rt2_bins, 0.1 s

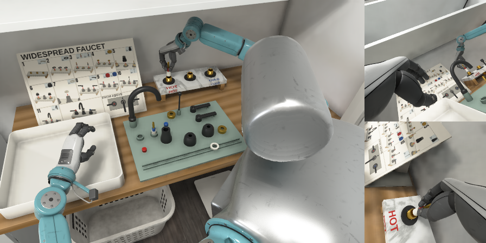R 662 -373 132, 1 -1 -100, 100 6 1, 3, tips 15 37 124, 22 55 125, 4 56 125. L 588 109 148, 35 -78 -52, -37 39 -84, 40, tips 15 -19 124, 21 -75 125, 4 -74 125. Base. Camera 81 375 709, 40 -60 -69, -82 -57 2

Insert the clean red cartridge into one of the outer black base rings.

0 128 128 128 125 127 128 255 128 128 128 128 128 128 128 127 128 128 128 128 128 128 128 148 128 128 128 128 128 128 128 128 128 128 128 128
